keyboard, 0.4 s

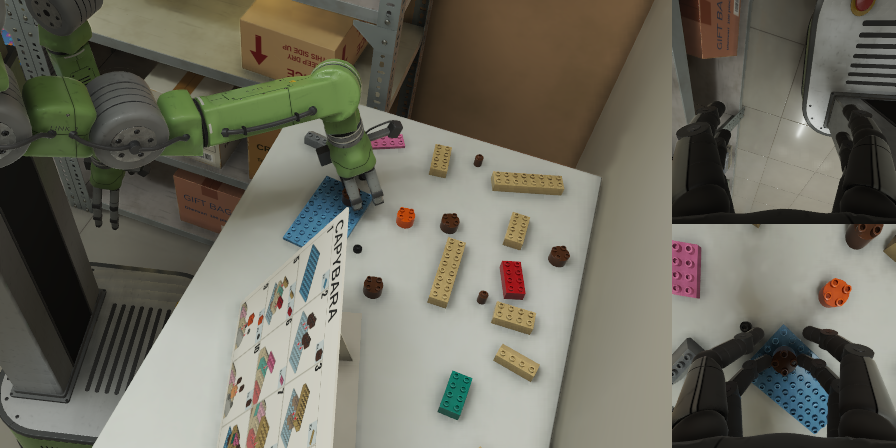R 103 979 840, 24 97 8, 30 1 -95, 42, tips 18 -29 147, 18 29 147, -18 22 147, -18 -22 146. L -425 1331 1090, -6 99 13, -10 13 -99, 126, tips 18 74 147, 18 -74 147, -18 -74 147, -18 74 147. Base. Camera 1815, 5 79 61, 100 -6 0

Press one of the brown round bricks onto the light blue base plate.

R> r7 z9 thumb 0 -4 0 index 0 4 0 middle 0 4 0 ring 0 -4 0
